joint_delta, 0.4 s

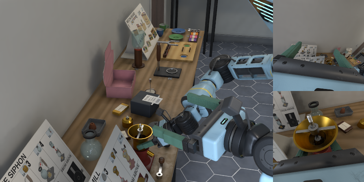R joints 78 36 -102 101 2 -60 -85, 574 -148 910, 85 7 -52, 9 -100 2, 59. L joints 44 58 30 131 -95 75 23, 380 362 1400, 89 -46 -7, -44 -88 16, 110. Torso joints 506. Base. Camera 315 949 1792, 21 -84 -50, -97 -23 -2

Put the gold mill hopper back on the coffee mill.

R496499500496496502503490 L500500499500500500500500 B500500500
